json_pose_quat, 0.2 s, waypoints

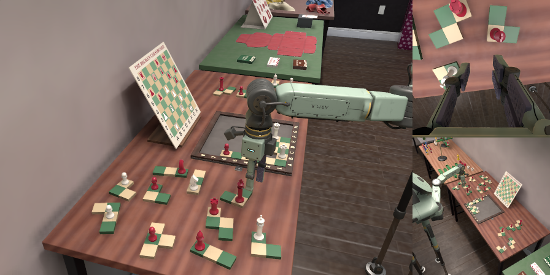R 727 413 128, 0 -1 -100, -21 -98 0, 36. Base. Camera 682 1183 731, 19 -83 -53, -97 -23 1
{"arm": {"position": [0.727, 0.413, 0.128], "rotation": [0.002, 0.994, -0.107, 0.003], "gripper": 0.036}, "base": [0.000, 0.000, 0.000]}

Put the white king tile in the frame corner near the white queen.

{"arm": {"position": [0.705, 0.462, 0.123], "rotation": [0.000, 0.999, 0.054, -0.001]}}
